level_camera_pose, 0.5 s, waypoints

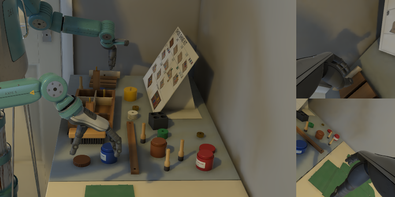R -113 636 1035, 0 100 0, 100 0 8, 96, tips 15 -12 123, 24 105 124, 6 106 125. L -134 720 1935, -1 100 0, 0 0 -100, 20, tips 15 -29 125, 24 -65 126, 6 -65 125. Base. Camera 800, 2 41 91, 100 -5 0
R472659509500600500600500508096t500500500i500500500m500500500 L467680734499600500500500400020t500500500i500500500m500500500 B500500500

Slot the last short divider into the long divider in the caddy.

Ri499500500 L465681740500600500501500400021
